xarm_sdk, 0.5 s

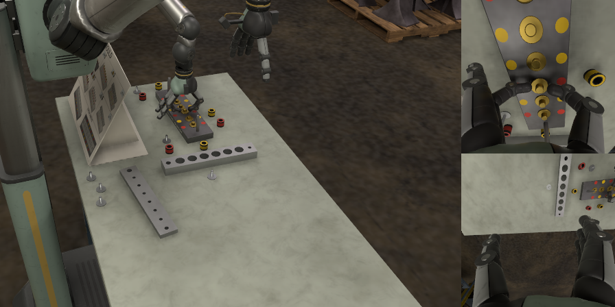R 487 -274 417, 0 0 -100, 0 100 0, 126, tips 0 -75 145, 23 74 147, 0 74 147, -23 74 147. L 449 133 32, 0 0 -100, 98 -19 0, 22, tips 0 23 129, 23 -91 138, 0 -17 130, -23 -91 139. Base. Camera -77 -1306 1008, 36 71 -60, 91 -41 6
right.set_servo_cartesian([486.9, -274.4, 416.8, 180.0, -0.1, -180.0])
right.set_gripper_position(850)
right.move_thumb(0.0, -75.3, 145.1)
right.move_index(23.0, 73.6, 146.7)
right.move_middle(0.0, 73.6, 146.7)
right.move_ring(-23.0, 73.7, 146.7)
left.set_servo_cartesian([448.9, 132.9, 32.0, 179.8, -0.1, 79.1])
left.set_gripper_position(151)
left.move_thumb(0.0, 23.0, 128.9)
left.move_index(23.0, -91.3, 138.5)
left.move_middle(0.0, -17.1, 130.2)
left.move_ring(-23.0, -90.6, 139.0)
base.move(0.0, 0.0, 0.0)

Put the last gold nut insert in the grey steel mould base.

right.set_servo_cartesian([486.7, -274.6, 416.8, 180.0, -0.1, -180.0])
left.set_servo_cartesian([449.1, 133.3, 26.4, 179.8, -0.1, 79.1])
left.set_gripper_position(52)
left.move_thumb(0.0, 20.4, 128.3)
left.move_index(23.0, -91.6, 138.5)
left.move_middle(0.0, -12.8, 128.3)
left.move_ring(-23.0, -92.3, 138.1)
base.move(-0.1, 0.1, 0.0)
